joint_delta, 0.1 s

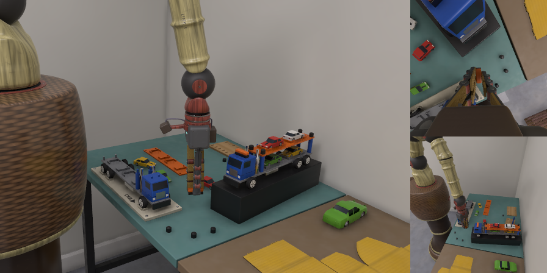R joints 40 24 53 91 2 11 -3, 380 -290 92, 2 -1 -100, -64 -77 -1, 13. Torso joints 399. Base. Camera -354 -944 573, 72 62 -33, 66 -75 4

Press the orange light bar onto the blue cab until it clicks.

R480435500559482514427494 B500500500
